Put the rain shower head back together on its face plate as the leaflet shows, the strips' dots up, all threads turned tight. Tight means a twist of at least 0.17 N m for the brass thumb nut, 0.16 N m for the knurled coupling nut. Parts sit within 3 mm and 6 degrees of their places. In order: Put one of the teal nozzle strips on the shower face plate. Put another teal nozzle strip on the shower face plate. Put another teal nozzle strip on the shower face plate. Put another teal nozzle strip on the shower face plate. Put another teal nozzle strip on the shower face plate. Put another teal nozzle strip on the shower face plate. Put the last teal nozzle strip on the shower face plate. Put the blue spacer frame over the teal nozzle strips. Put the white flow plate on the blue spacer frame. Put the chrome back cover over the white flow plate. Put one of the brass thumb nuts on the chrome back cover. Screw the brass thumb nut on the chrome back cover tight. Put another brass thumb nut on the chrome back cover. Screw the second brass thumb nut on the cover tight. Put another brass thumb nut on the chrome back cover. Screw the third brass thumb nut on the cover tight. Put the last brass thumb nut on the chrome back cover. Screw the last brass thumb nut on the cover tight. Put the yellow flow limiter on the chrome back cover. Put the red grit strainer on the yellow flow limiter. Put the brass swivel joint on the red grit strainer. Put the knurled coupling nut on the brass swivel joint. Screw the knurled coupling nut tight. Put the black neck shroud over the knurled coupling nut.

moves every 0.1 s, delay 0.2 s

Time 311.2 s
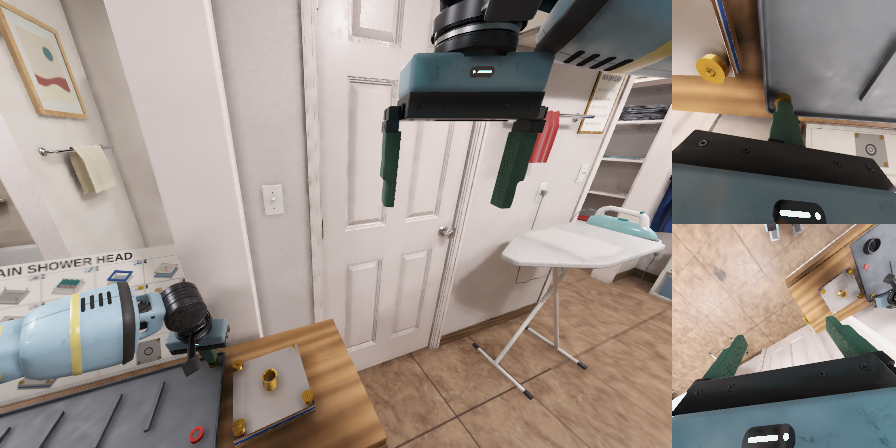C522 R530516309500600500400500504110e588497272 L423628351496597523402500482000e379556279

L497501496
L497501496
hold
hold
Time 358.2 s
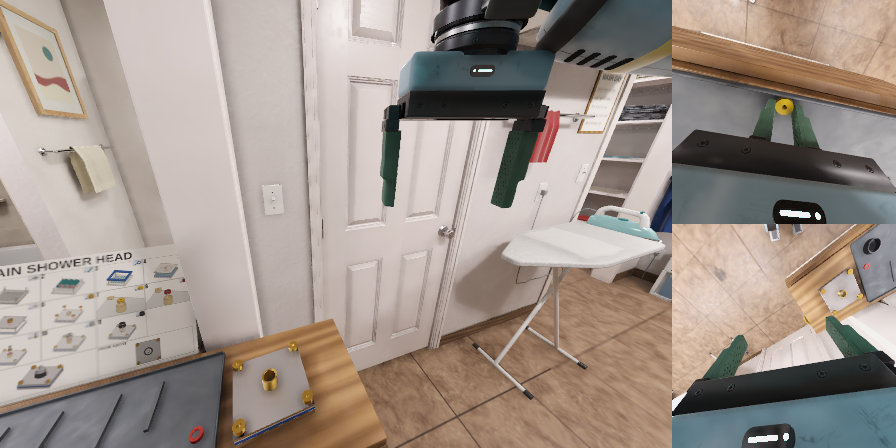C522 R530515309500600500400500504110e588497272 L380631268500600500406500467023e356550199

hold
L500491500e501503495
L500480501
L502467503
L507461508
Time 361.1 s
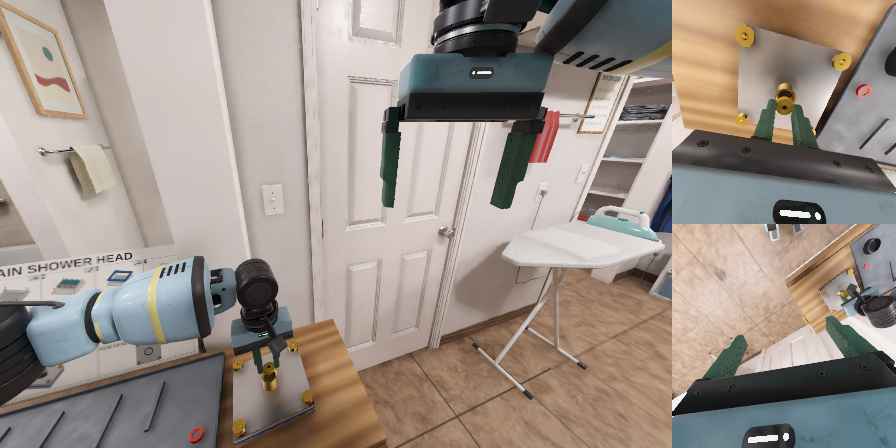C522 R530516309500600500400500504110e588497272 L465614335500600500408500462022e399555294

L499501500500499500500
L499504499
L500506499
L500506499
L500505500
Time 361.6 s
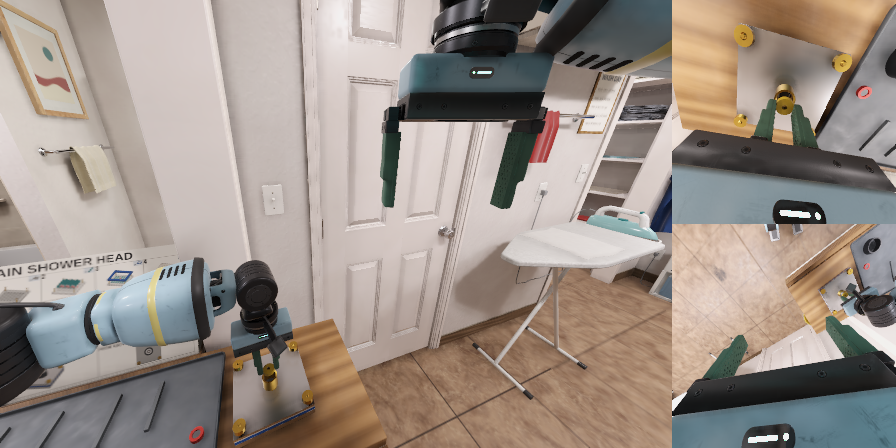C522 R530516309500600500400500504110e588497272 L464615335500600500408500461022e399555294

L500505500
L500505500
L500505500
L500505500
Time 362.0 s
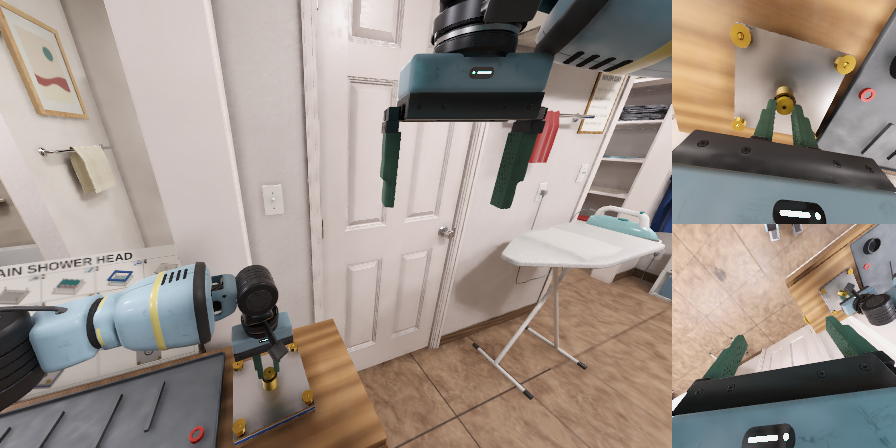C522 R530516309500600500400500504110e588497273 L465618335500600500408500461022e399557294

hold
hold
hold
hold
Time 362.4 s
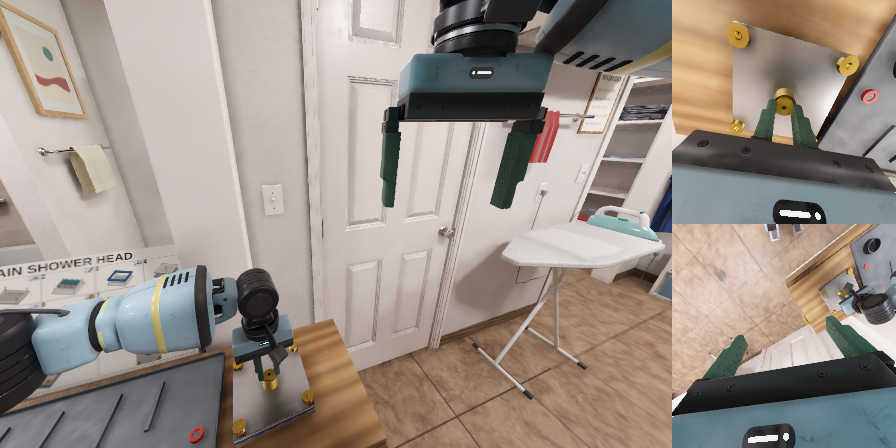C522 R530516309500600500400500504110e588497273 L464619335500600500408500461022e399558293

L500500500500500500510
L500500500500500500508
hold
hold
hold
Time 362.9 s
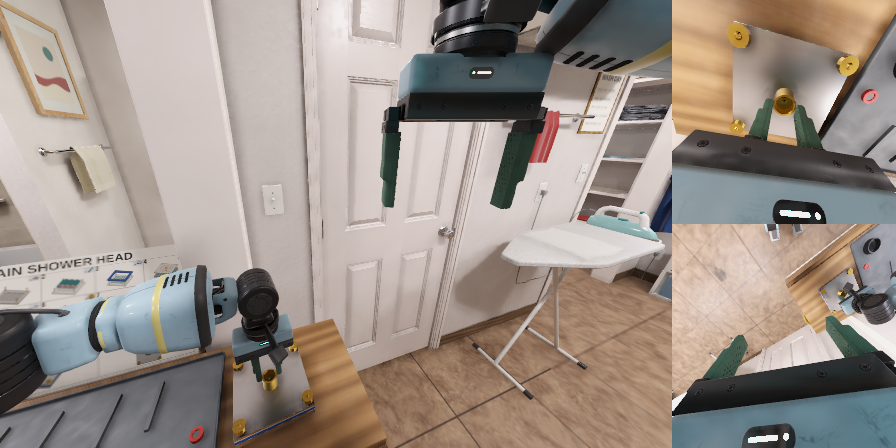C522 R530516309500600500400500504110e588497273 L464619335500600500408500461030e399558293

hold
L498491499500499500507
L493484495500496500500
L479488485500484500500e477491487
L464497474500472500500e463495477
L454501468500465500500e455499468
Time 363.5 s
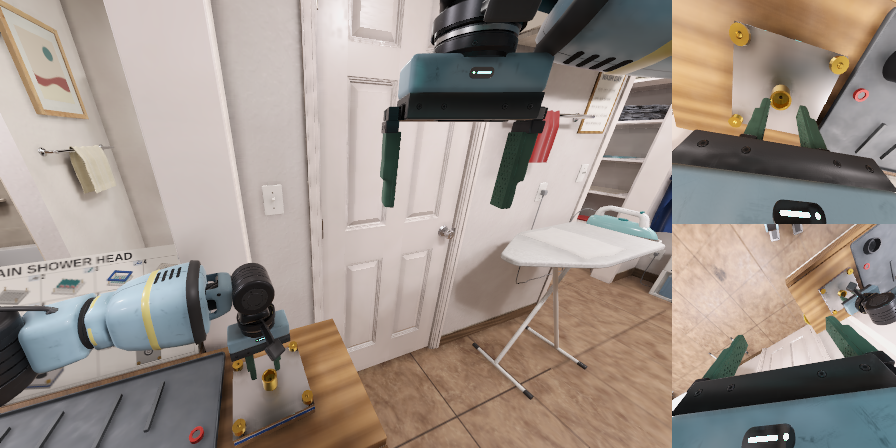C522 R530516309500600500400500504110e588497272 L462615333500600500410500456037e397556293

L451503465500462500500e454501462
L457505468500464500500e460501462
L465509474499470500500e471504468
L478513484499482500500e483504479
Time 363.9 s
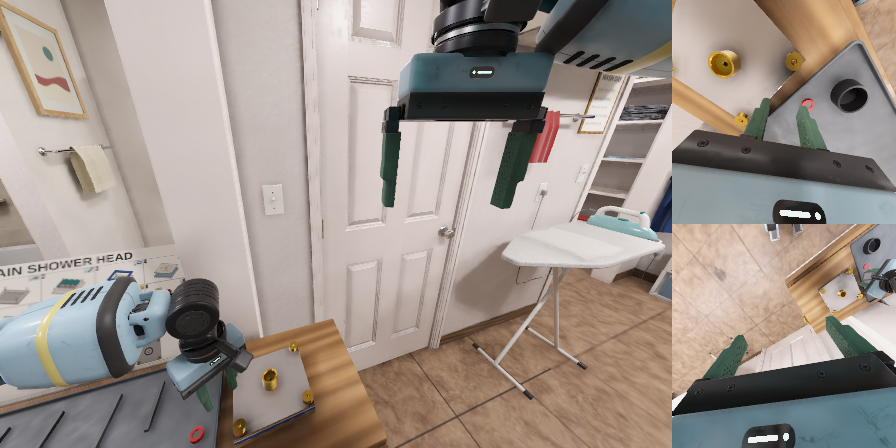C522 R530516309500600500400500504110e588497272 L443616319500600501445501417037e380555280

L489516492
L496513497
L499508499500500500500
L500503500
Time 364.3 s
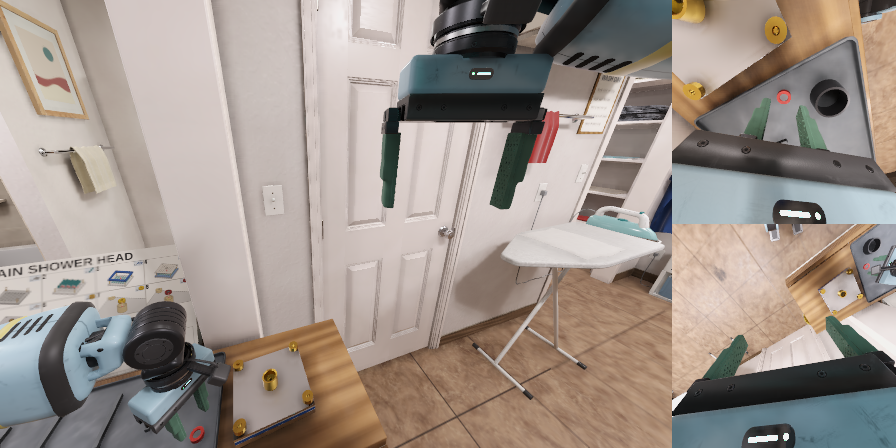C522 R530516309500600500400500504110e588497273 L434622313500600500465500406037e371557270

hold
hold
L499507501
L499514501
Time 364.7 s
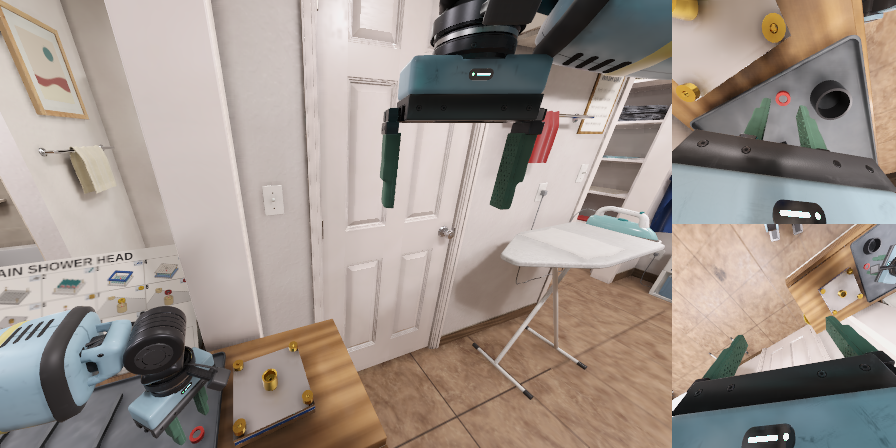C522 R530516309500600500400500504110e588497273 L434623313500600500465501406037e371558270

L499517501
L500515501
L500512500
L500509500
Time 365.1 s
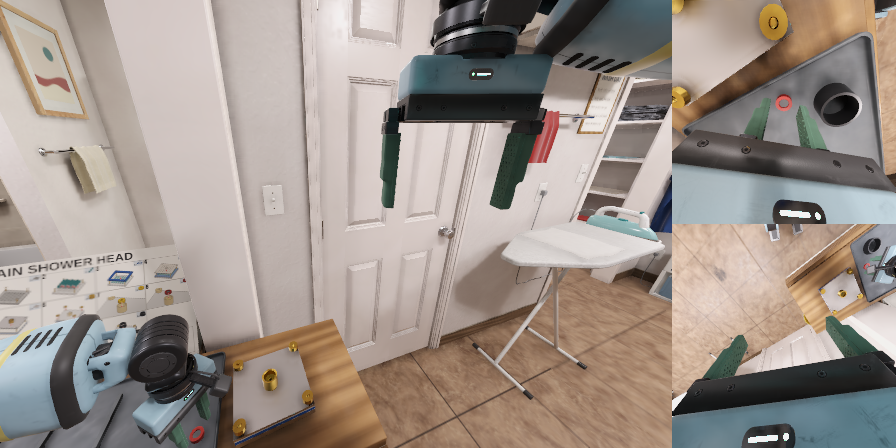C522 R530516309500600500400500504110e588497273 L434629314500600500465500406037e371560270

L500506500
hold
hold
L500499500500500500462
